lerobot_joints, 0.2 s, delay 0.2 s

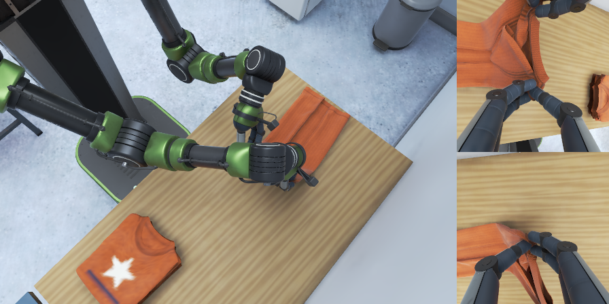R joints -26 50 67 31 -87 119, 694 133 175, 19 0 -98, 0 -100 0, 0, tips 0 -11 144, 12 1 147, -12 2 145. L joints 5 15 121 60 -105 112, 556 136 175, 34 -25 -91, -2 -97 26, 0, tips 0 3 145, 12 -3 147, -12 -8 146. Torso joints 529. Base. Camera 748 -174 1102, -23 26 -94, 74 67 1
{"right_j1.pos": -26.4, "right_j2.pos": 49.5, "right_j3.pos": 67.1, "right_j4.pos": 30.6, "right_j5.pos": -87.5, "right_j6.pos": 119.2, "right_grip.pos": 0, "right_thumb_x.pos": 0.0, "right_thumb_y.pos": -10.5, "right_thumb_z.pos": 143.6, "right_index_x.pos": 11.5, "right_index_y.pos": 1.3, "right_index_z.pos": 146.8, "right_middle_x.pos": -11.5, "right_middle_y.pos": 2.2, "right_middle_z.pos": 145.4, "left_j1.pos": 5.5, "left_j2.pos": 15.5, "left_j3.pos": 120.8, "left_j4.pos": 59.7, "left_j5.pos": -105.3, "left_j6.pos": 112.3, "left_grip.pos": 0, "left_thumb_x.pos": 0.0, "left_thumb_y.pos": 3.0, "left_thumb_z.pos": 144.9, "left_index_x.pos": 11.5, "left_index_y.pos": -3.4, "left_index_z.pos": 146.7, "left_middle_x.pos": -11.5, "left_middle_y.pos": -8.3, "left_middle_z.pos": 145.8, "t1.pos": 529.3, "forward.pos": 0.0, "left.pos": 0.0, "turn_left.pos": 0.0}

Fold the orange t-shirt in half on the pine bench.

{"right_j1.pos": -26.6, "right_j2.pos": 49.7, "right_j3.pos": 66.7, "right_j4.pos": 30.5, "right_j5.pos": -87.3, "right_j6.pos": 119.2, "right_grip.pos": 0, "right_thumb_x.pos": 0.0, "right_thumb_y.pos": 19.1, "right_thumb_z.pos": 124.6, "right_index_x.pos": 11.5, "right_index_y.pos": -25.3, "right_index_z.pos": 130.1, "right_middle_x.pos": -11.5, "right_middle_y.pos": -21.0, "right_middle_z.pos": 131.1, "left_j1.pos": 5.8, "left_j2.pos": 15.4, "left_j3.pos": 120.7, "left_j4.pos": 59.9, "left_j5.pos": -105.3, "left_j6.pos": 112.1, "left_grip.pos": 0, "left_thumb_x.pos": 0.0, "left_thumb_y.pos": -29.2, "left_thumb_z.pos": 121.6, "left_index_x.pos": 11.5, "left_index_y.pos": 23.7, "left_index_z.pos": 130.1, "left_middle_x.pos": -11.5, "left_middle_y.pos": 15.9, "left_middle_z.pos": 132.5, "t1.pos": 529.3, "forward.pos": 0.0, "left.pos": 7.2, "turn_left.pos": 0.0}
